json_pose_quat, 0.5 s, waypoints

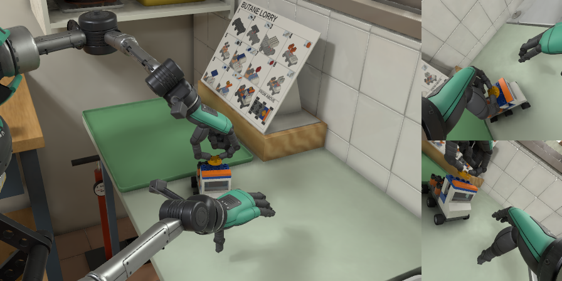R 567 -96 64, 26 29 -92, 77 52 38, 96, tips 15 -12 123, 21 106 124, 4 106 125, -13 107 122, -28 104 102. L 542 51 134, 0 0 -100, -100 0 0, 8, tips 18 -30 106, 18 -62 108, 6 -43 68, -10 -41 60, -21 -40 55. Base. Camera 391 -802 674, 14 86 -49, 99 -16 1
{"right": {"position": [0.567, -0.096, 0.064], "rotation": [0.051, 0.453, 0.869, 0.191], "gripper": 0.096, "thumb": [0.015, -0.012, 0.123], "index": [0.021, 0.106, 0.124], "middle": [0.004, 0.106, 0.125], "ring": [-0.013, 0.107, 0.122], "little": [-0.028, 0.104, 0.102]}, "left": {"position": [0.542, 0.051, 0.134], "rotation": [0.001, 0.706, -0.709, -0.002], "gripper": 0.008, "thumb": [0.018, -0.030, 0.106], "index": [0.018, -0.062, 0.108], "middle": [0.006, -0.043, 0.068], "ring": [-0.010, -0.041, 0.060], "little": [-0.021, -0.040, 0.055]}, "base": [0.000, 0.000, 0.000]}

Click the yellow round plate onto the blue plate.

{"right": {"position": [0.567, -0.095, 0.065]}, "left": {"position": [0.542, 0.051, 0.126], "rotation": [0.001, 0.705, -0.710, 0.001], "gripper": 0.005, "thumb": [0.018, -0.031, 0.105], "index": [0.018, -0.059, 0.107], "middle": [0.006, -0.043, 0.069]}}
